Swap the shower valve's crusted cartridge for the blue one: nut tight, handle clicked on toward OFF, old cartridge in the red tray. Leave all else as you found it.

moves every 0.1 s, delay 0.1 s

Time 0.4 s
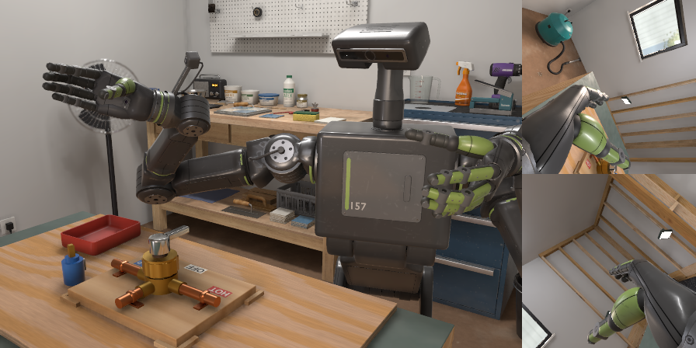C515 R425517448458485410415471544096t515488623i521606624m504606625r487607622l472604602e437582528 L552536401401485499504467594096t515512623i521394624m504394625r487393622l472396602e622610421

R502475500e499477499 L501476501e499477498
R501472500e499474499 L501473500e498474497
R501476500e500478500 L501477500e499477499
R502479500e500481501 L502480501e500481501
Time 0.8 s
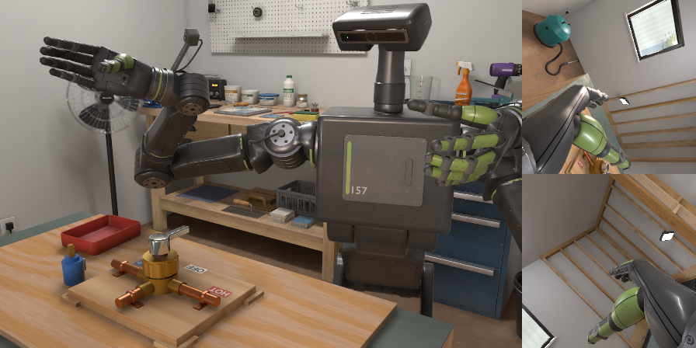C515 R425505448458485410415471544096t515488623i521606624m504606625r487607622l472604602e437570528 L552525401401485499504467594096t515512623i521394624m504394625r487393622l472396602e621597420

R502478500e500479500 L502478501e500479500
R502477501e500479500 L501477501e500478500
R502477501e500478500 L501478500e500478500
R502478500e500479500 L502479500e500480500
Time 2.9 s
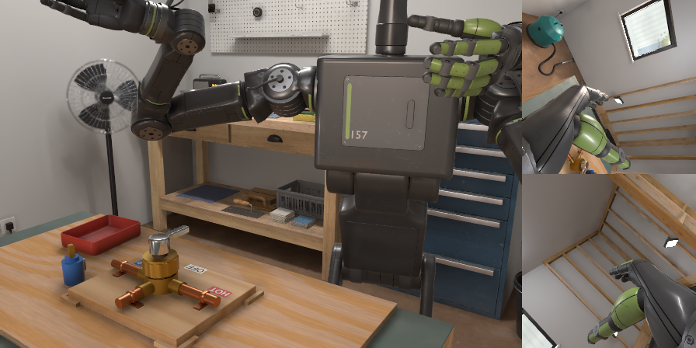C515 R422479452456485411416470546096t515488623i521606624m504606625r487607622l472604602e433544533 L547500402401484501507466594096t515512623i521394624m504394625r487393622l472396602e615572422

B494460472
B495468477
B497482487
hold
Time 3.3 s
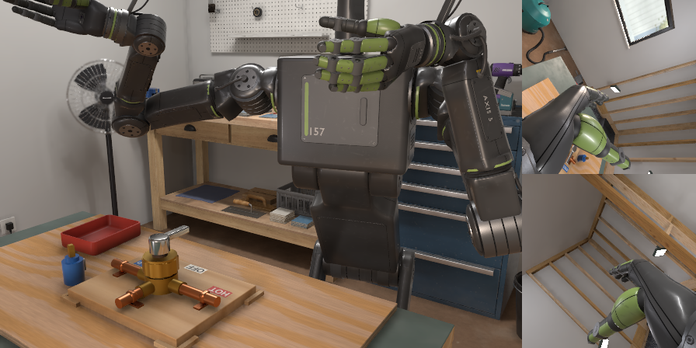C515 R397480475449485415420472553096t515488623i521606624m504606625r487607622l472604602e420544552 L518499415402485509514467593096t515512623i521394624m504394625r487393622l472396602e593572427

hold
hold
hold
hold
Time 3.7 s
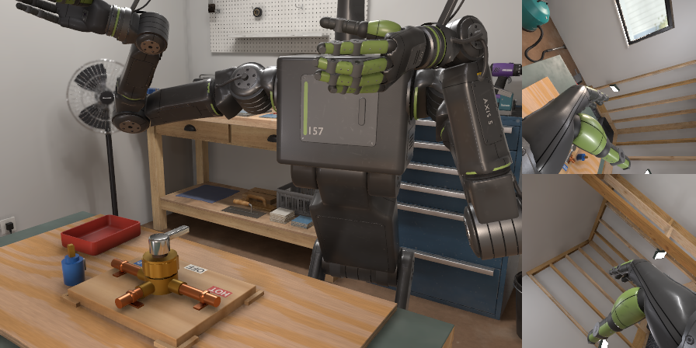C515 R401479474449485415421470553096t515488623i521606624m504606625r487607622l472604602e420544553 L521500413402484510515466593096t515512623i521394624m504394625r487393622l472396602e591572427

hold
hold
hold
L504499499
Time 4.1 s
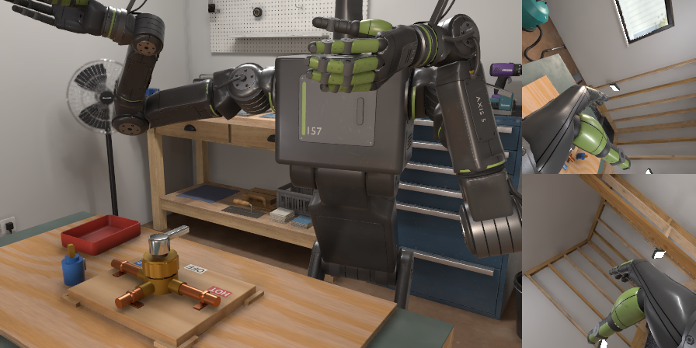C515 R398480475448485416421471553096t515488623i521606624m504606625r487607622l472604602e419544554 L518499415402485510515467593096t515512623i521394624m504394625r487393622l472396602e591572427

hold
R502501500501499502500t500510501i500490501m500489500r500489500l500492504 L500500501498501500500t500490501i500510501m500511500r500511500l500508504
R503507500504497505500t500512501i500488501m500488500r500488500l500491505 L497503502494503498500t500489501i500512501m500512500r500512500l500509505
R508514498508495510500t500513501i500487500m500488500r500489500 L493508502489507496500t500486501i500513500m500512500r500512500
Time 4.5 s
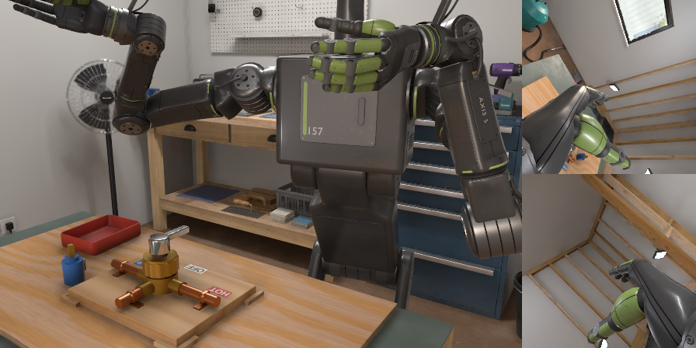C515 R399480475449485415421470553096t515490624i521603625m504604625r488604622l472603603e420545554 L519499414402485511515468593096t515510624i521397625m504396625r487396622l472397603e591572427

R512521497513492517500t500505501i500499500m500499500r500495500l501496502 L489513502482511494500t500488500i500511500m500512500r500512500l501507503
R514527496517490522500t501522500i500490501m500494500r500496500l501496502 L486516502477514493500t500488500i500512500m500512500r500512500l501509503
R515531496518489525500t500507500i500495500m500498500 L484518503475515492500t500489500i500506500m500512500r500512500l500510502
R516531496518489525500t501522498i500486500m500493500 L483518504474516492500t500496500i500505500m500505500r500505500l500506501
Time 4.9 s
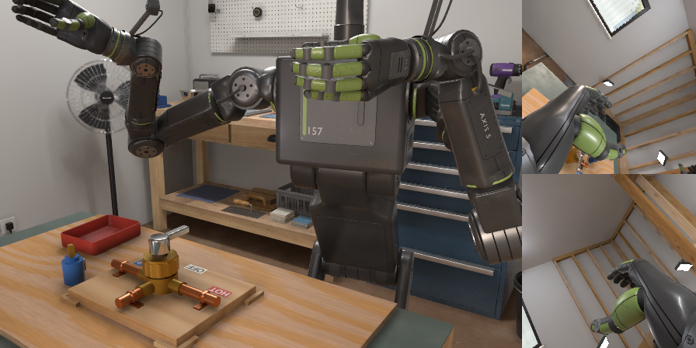C515 R404491472465494407428439532064t515511625i521588626m504592625r488592622l473593608e431567563 L513507416405501531531494595060t515491624i521416625m504415625r488415622l473411609e598576430

R516532496519488526500t499490499i500504499m500499500 L482518504473516492500t500497500i500504500m500504500r500503500l500504500
R517531495519488526500 L482517504473516492500t500497500i500503500m500501500l500503500
R518531494519488525500 L482518504472516492500t501482498i500509499m500505499
R518531493520487525500t500494500 L482518505473516492500t500495500i500503500m500502500r500501500
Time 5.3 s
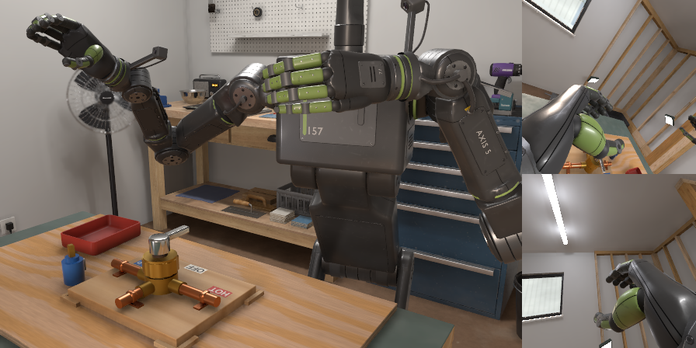C515 R411507471480511403455411499068t515507624i521589625m504590625r488591622l473592608e441566581 L504516418417529547554526580050t515486624i521420625m504420625r488419622l473417609e600572427

R518531493520487525500 L482518505473515492500t500503500i500499500m500499500
R518531493519488525500 L481518505473515492500m500498500
R518531492519488525500 L481518506473516491500
R518530493518488523500e493464505 L483517506474515492500
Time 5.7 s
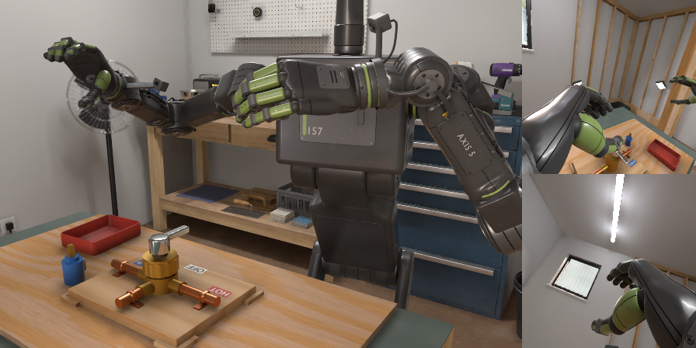C515 R418520468489532406489405470072t515503625i521590625m504590625r488591622l473592608e441551590 L497525420431554548572543554047t515484624i521422625m504421625r488420622l472418609e596568424

R516526494516490520500e494483499 L486514505477513493500
R514524495515491519500e493492494 L487513505480511494500
R515525495516491520500e492493493 L485514506479512494500
R517529494518490523500e489494488 L483517507475514492500
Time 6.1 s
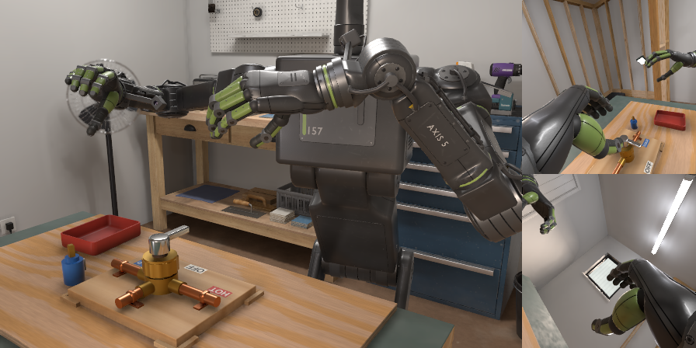C515 R425534465489553416529421446072t515503625i521590625m504590625r488591622l473592608e437540589 L489534422450579535586547518049t515485624i521421625m504421625r488420622l472418609e587559421

R518531493518490523500e488493488 L481518508474515492500
R518532493516490522500e487491486 L481520508474515492500
R518532494514491519500e488492484 L481521509476515493500
R518531494513492516500e489498486 L480523509478513493500
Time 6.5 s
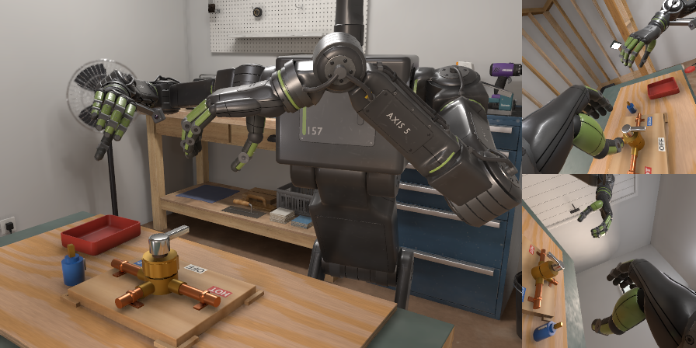C515 R431548463482567428557448436072t515503625i521590625m504590625r488591622l473592608e433537585 L482542424464592514591538484049t515485624i521421625m504421625r488420622l472418609e579554419

R519531494511493516500e489497483 L478524509479512494500
R519531493511493515500e488495482 L478525509480512494500
R519531494511493514500e487493479 L479526509481511494500
R518529494510494514500e488491477 L479523509482510495500
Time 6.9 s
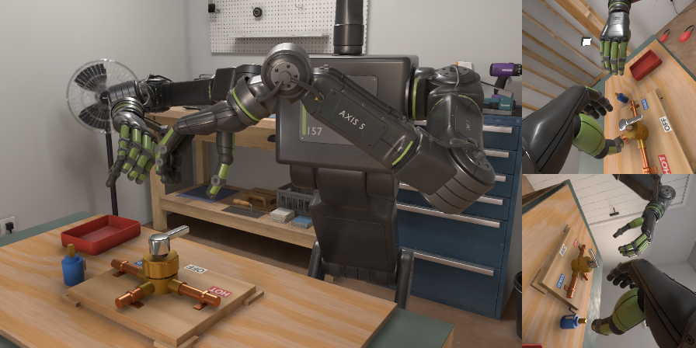C515 R438563460473575439574476437072t515503625i521590625m504590625r488591622l473592608e427535577 L472554427475596489588519457049t515485624i521421625m504421625r488420622l472418609e569549421

R516527495509495512500 L484520507486508496500
R512517496506496509500 L489512505489506497500
R508511499504497505500 L495507503494504499500
hold
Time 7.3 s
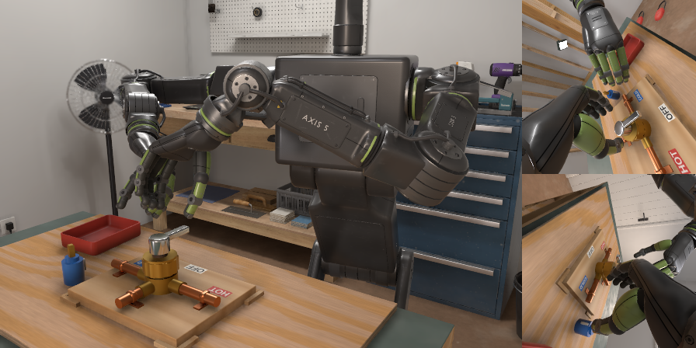C515 R444574458464577447581498441072t515503625i521590625m504590625r488591622l473592608e422531568 L464563429479593470583501444049t515485624i521421625m504421625r488420622l472418609e561547424

hold
L502498501500500500500
hold
L501499501
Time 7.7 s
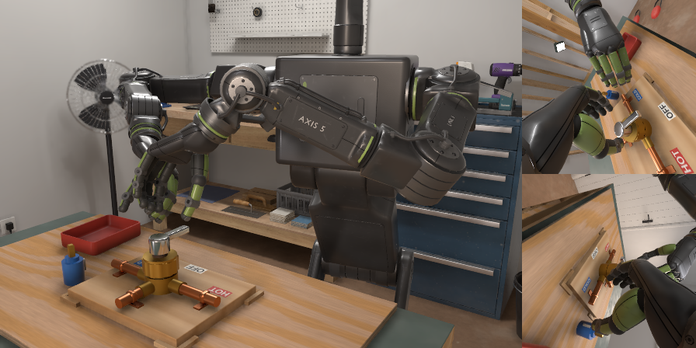C515 R445575458463577448582500442072t515503625i521590625m504590625r488591622l473592608e422530567 L464563429478593469582500442049t515485624i521421625m504421625r488420622l472418609e561547424

hold
R503498500 L502498502
hold
R502498501
hold
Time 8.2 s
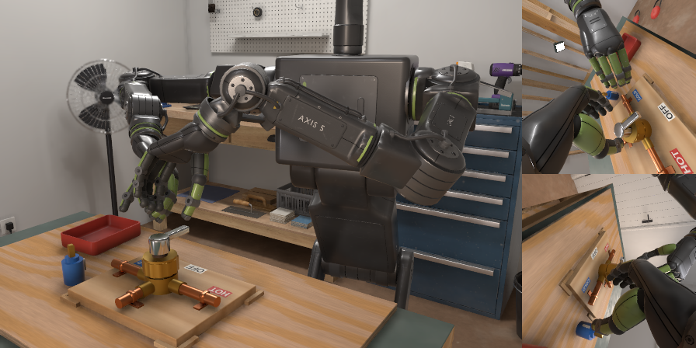C515 R445575458463577448582500442072t515503625i521590625m504590625r488591622l473592608e422530567 L464563429478593469582500442049t515485624i521421625m504421625r488420622l472418609e561547424

hold
R501503497 L499503498
R501508494 L497508496
R502516489 L495514493
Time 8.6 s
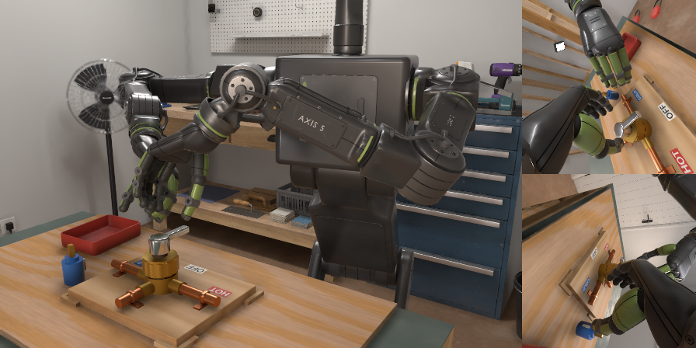C515 R445576457463577447582500442072t515503625i521590625m504590625r488591622l473592608e422530566 L463564429478593469582500443049t515485624i521421625m504421625r488420622l472418609e561547424

R502521485500501500500e492482475 L493518491500499500500e497504503
R501523485e493478471 L494518491e496508505
R501522488e494482474 L496516493
R503521493e496493480 L498511497
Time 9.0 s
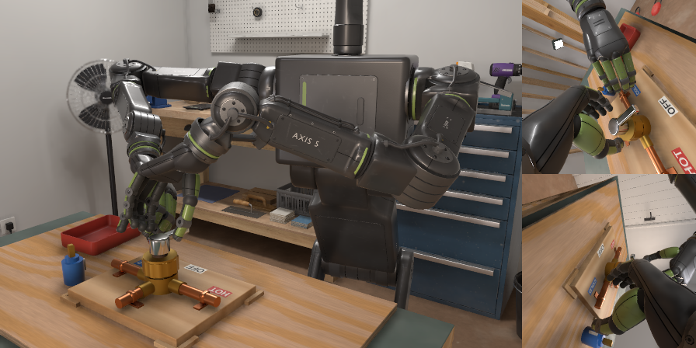C515 R444586451462577448581500441072t515503625i521590625m504590625r488591622l473592608e418521553 L460573425479593469582500443049t515485624i521421625m504421625r488420622l472418609e559551426

R503516497 L500505500
R502510500 L501502501
R501505500
R500503500500500501500
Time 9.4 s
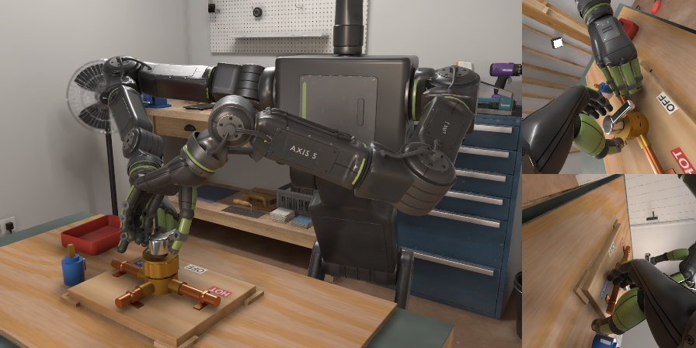C515 R445592449463576447581499442072t515503625i520590625m504590625r488591622l473592608e417522550 L459575424479593469582500443049t515485624i521421625m504421625r488420622l472418609e559552427

R500503500i502501501
hold
hold
Ri503502500
